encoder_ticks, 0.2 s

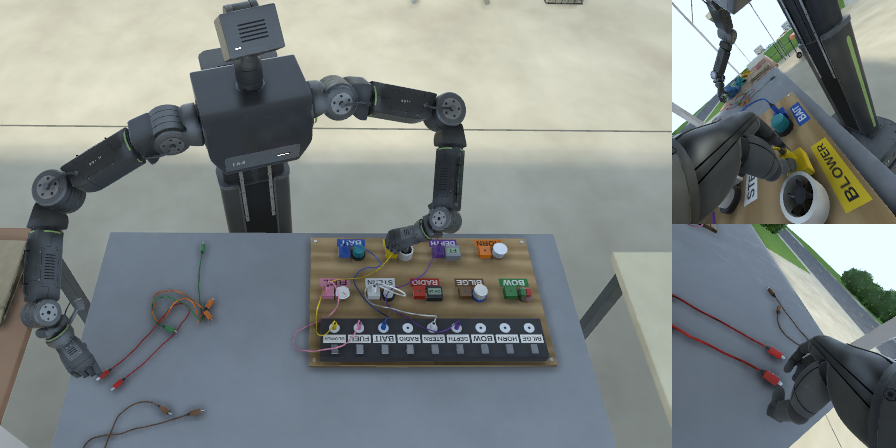R joints -5 71 -16 71 116 -44 -60, 411 -526 38, -4 9 -100, 92 40 0, 13, tips 14 21 91, 14 58 92, 6 37 62, -8 34 55, -18 33 50. L joints 22 77 -58 98 122 -66 -105, 294 323 49, -13 -12 -98, 24 96 -15, 0, tips 13 -33 104, 13 -52 106, 6 -38 53, -9 -36 47, -18 -35 43. Torso joints 812. Base. Camera 1162 -169 1436, -57 21 -79, 31 95 3
1994,2857,1867,2853,3371,1551,1364,13,14,21,91,14,58,92,6,37,62,-8,34,55,-18,33,50,2299,2923,1384,3165,3432,1295,849,0,13,-33,104,13,-52,106,6,-38,53,-9,-36,47,-18,-35,43,812,0,0,2048

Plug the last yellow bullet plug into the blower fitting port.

1995,2859,1866,2856,3370,1551,1368,13,14,21,90,14,57,92,6,36,61,-9,34,55,-17,33,49,2299,2929,1385,3174,3432,1296,855,0,14,-48,98,16,-35,99,6,-38,53,-9,-36,47,-18,-35,43,811,0,0,2048
